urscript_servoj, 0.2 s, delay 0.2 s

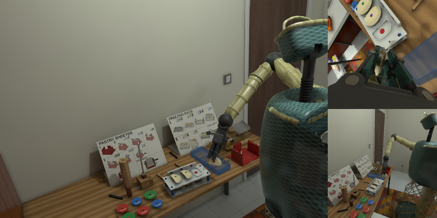R joints 111 25 50 126 91 24 63, 526 94 165, -5 51 -86, 49 -74 -47, 22. Torso joints 742. Base. Camera -507 886 1046, 83 -41 -39, -48 -87 -11
servoj([1.9354, 0.4354, 0.8772, 2.1913, 1.5839, 0.4126, 1.0921])
rq_move(205)
set_torso([0.742])
set_base([0.000, 0.000, 0.0000])

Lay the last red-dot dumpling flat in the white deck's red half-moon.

servoj([1.8107, 0.4918, 0.9810, 2.2341, 1.1085, 0.4721, 1.7284])
rq_move(209)
